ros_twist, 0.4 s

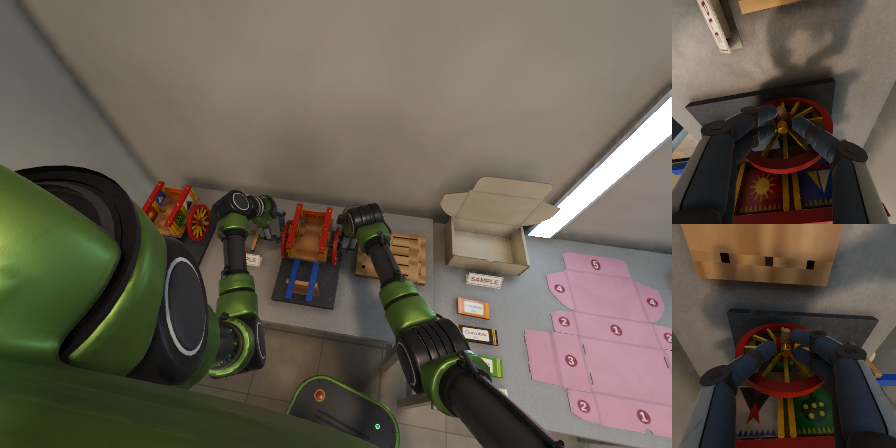R 543 210 931, -12 17 -98, -90 -43 4, 17, tips 0 -17 145, 12 16 147, -12 17 147. L 484 414 932, 6 -24 -97, 100 2 6, 17, tips 0 18 146, 12 -16 146, -12 -17 147. Base. Head 25 57. Camera 97 32 1786, 49 23 -84, 42 -91 0

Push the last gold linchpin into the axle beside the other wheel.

right_twist: {linear: {x: 0.000, y: -0.007, z: 0.010}, angular: {x: 0.00, y: 0.00, z: 0.00}}
right_gripper: {position: 0.019}
right_thumb: {thumb_x: 0.000, thumb_y: -0.005, thumb_z: 0.001}
right_index: {index_x: 0.000, index_y: 0.006, index_z: 0.000}
right_middle: {middle_x: 0.000, middle_y: 0.003, middle_z: 0.000}
left_twist: {linear: {x: -0.002, y: 0.006, z: 0.010}, angular: {x: 0.00, y: 0.00, z: 0.00}}
left_gripper: {position: 0.019}
left_thumb: {thumb_x: 0.000, thumb_y: 0.002, thumb_z: 0.000}
left_index: {index_x: 0.000, index_y: -0.004, index_z: 0.000}
left_middle: {middle_x: 0.000, middle_y: -0.006, middle_z: 0.000}
cmd_vel: {linear: {x: 0.000, y: 0.000}, angular: {z: 0.000}}
head: {pan: 0.00, tilt: 0.00}
